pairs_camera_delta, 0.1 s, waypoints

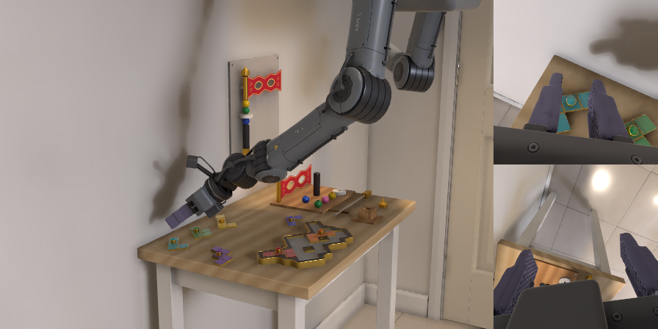R 373 -214 2215, -5 98 18, 100 4 2, 94. L -170 130 1591, -76 55 35, 26 -23 94, 30. Base. Camera 1333, -1 -97 -24

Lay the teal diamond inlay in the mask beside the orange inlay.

R: position x=+0 y=+0 z=+0 | L: position x=-8 y=+9 z=+5 rotation rx=+0.1 ry=+2.1 rz=+0.6 | base forward=+0 left=+0 turn_left=+0.0
